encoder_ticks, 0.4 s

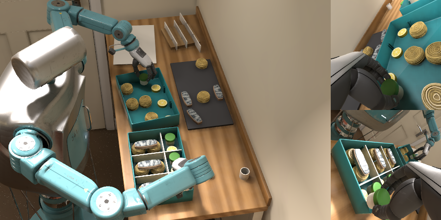R joints 90 29 -74 67 116 -89 -96, 542 -128 117, 16 13 -98, -64 77 -1, 35, tips 15 22 124, 21 72 125, 4 72 125. L joints 101 123 -103 135 87 -47 -9, 300 426 68, -1 0 -100, -94 34 1, 35, tips 15 -22 124, 21 -71 125, 4 -72 125. Torso joints 276. Base. Camera 603 -1042 1386, -10 69 -71, 99 14 0
3073,2381,1203,2813,3366,1038,958,35,15,22,124,21,72,125,4,72,125,3203,3448,873,3585,3037,1510,1942,35,15,-22,124,21,-71,125,4,-72,125,276,0,0,2048

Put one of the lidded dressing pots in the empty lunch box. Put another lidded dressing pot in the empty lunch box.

3073,2381,1203,2813,3366,1038,959,20,16,31,122,20,65,124,4,67,124,3196,3446,841,3581,3013,1545,1940,20,16,-32,123,20,-64,123,4,-69,124,276,0,0,2048
